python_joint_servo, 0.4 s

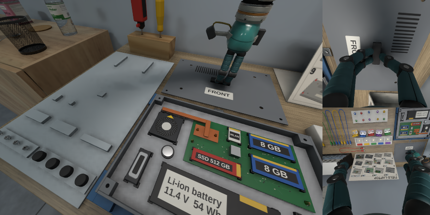R joints 150 92 -101 89 -61 115 119, 398 -388 484, 0 0 -100, 0 100 0, 126, tips 0 -75 146, 12 74 147, -12 74 147. L joints 88 14 -70 54 -107 82 57, 545 -32 20, 0 0 -100, 100 1 0, 12, tips 0 15 146, 12 -14 147, -12 -14 147. Torso joints 454. Base. Head 22 49. Camera 179 29 237, 61 24 -75, 37 -93 0
right.servo_j([2.610, 1.609, -1.765, 1.556, -1.064, 2.007, 2.082])
right.gripper.move(0.126)
right.move_thumb(0.000, -0.075, 0.146)
right.move_index(0.012, 0.074, 0.147)
right.move_middle(-0.012, 0.074, 0.147)
left.servo_j([1.534, 0.251, -1.222, 0.936, -1.865, 1.434, 0.999])
left.gripper.move(0.012)
left.move_thumb(0.000, 0.015, 0.146)
left.move_index(0.012, -0.014, 0.147)
left.move_middle(-0.012, -0.014, 0.147)
torso.move(0.454)
base.move(0.000, 0.000, 0.000)
head.move(0.379, 0.851)

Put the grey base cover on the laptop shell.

left.servo_j([1.535, 0.251, -1.223, 0.934, -1.863, 1.434, 0.988])
left.gripper.move(0.001)
left.move_thumb(0.000, 0.007, 0.143)
left.move_index(0.012, -0.010, 0.145)
left.move_middle(-0.012, -0.011, 0.146)
